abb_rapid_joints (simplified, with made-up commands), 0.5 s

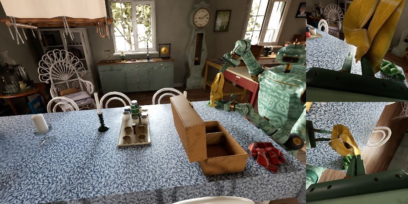R joints 157 10 -111 77 156 -125 54, 557 -103 395, 34 -34 -88, 63 -61 48, 2. L joints 58 25 -46 109 71 -39 1, 590 -39 171, 46 -88 -14, -89 -46 0, 24. Torso joints 181. Base. Camera 1157 922 683, -6 -90 -44, -100 9 -3
T_ROB_R: MoveAbsJ [157.5,10.0,-111.2,77.0,156.3,-125.0,53.7], v10, fine, tool0;
T_ROB_R: g_MoveTo 2.4;
T_ROB_L: MoveAbsJ [57.7,25.2,-46.3,108.5,70.6,-39.2,1.0], v10, fine, tool0;
T_ROB_L: g_MoveTo 23.8;
Set_torso [181.3];
Set_base [0.0,0.0,0.0];

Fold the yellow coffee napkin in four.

T_ROB_R: g_MoveTo 4.5;
T_ROB_L: MoveAbsJ [58.5,22.4,-47.1,105.8,69.2,-39.0,0.7], v40, fine, tool0;
Set_base [0.0,0.1,0.0];
